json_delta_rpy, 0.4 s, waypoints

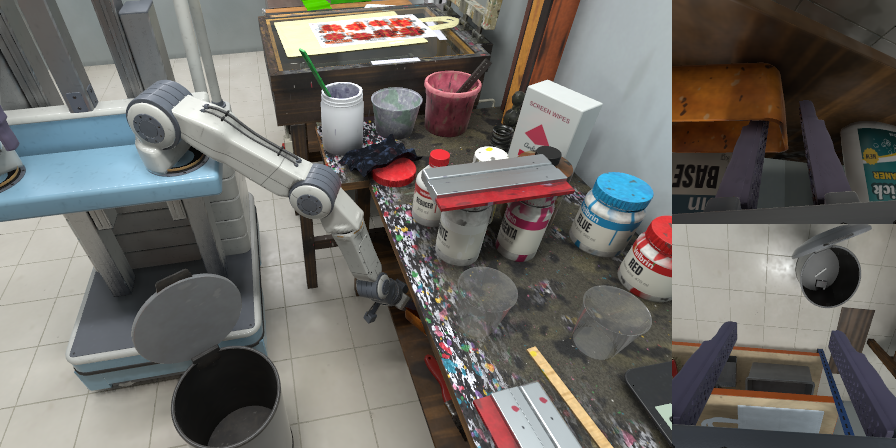R 545 10 1008, 0 0 -100, 0 100 0, 80. L 389 713 295, -26 56 -79, -86 -50 -7, 26. Camera 1087 389 1285, -73 12 -67, 18 98 -2

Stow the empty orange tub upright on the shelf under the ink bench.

{"right": {"position": {"x": -0.1, "y": 0.0, "z": 0.1}}, "left": {"position": {"x": 3.0, "y": -3.3, "z": 25.8}, "rotation": {"roll": 5.5, "pitch": 2.9, "yaw": 0.1}}}
